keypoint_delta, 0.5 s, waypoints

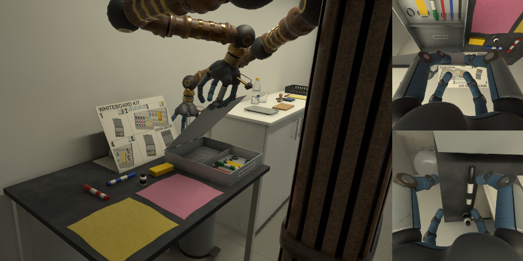R -36 502 1542, -5 99 -9, -98 -7 -17, 119, tips 0 -69 179, 69 0 179, 0 70 179, -70 0 179. L 75 237 1164, -33 91 25, 9 30 -95, 50, tips 0 35 179, 35 0 179, 0 -35 179, -35 0 179. Base. Camera 560, 2 30 95, 100 -6 0

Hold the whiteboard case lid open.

R499510498505501503496499499t500500500i501500500m500500500r500500500 L501500500499498504500501496t500500500i499500500m500500500r500500500 B500500500
